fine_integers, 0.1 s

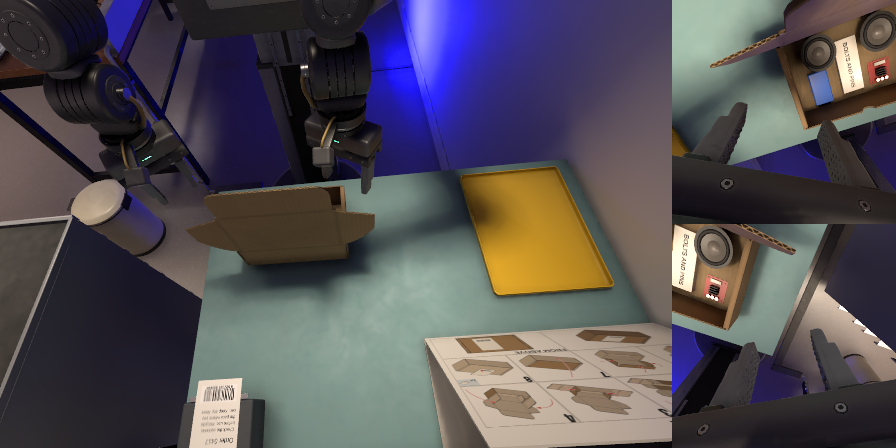R 511 -155 1058, 0 0 -100, 58 -81 0, 50. L 515 157 1056, 8 -2 -100, -53 -85 -2, 69. Base. Camera 871 170 1522, -49 -6 -87, 3 100 -9
51145,-15483,105781,-29913,-9577,19,5044,51548,15742,105589,-30118,8728,-1213,6906,0,0,0

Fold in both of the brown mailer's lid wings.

52897,-14495,107485,-28230,-13773,9,5044,52796,17162,107081,-28569,13066,-122,6906,5,0,-1
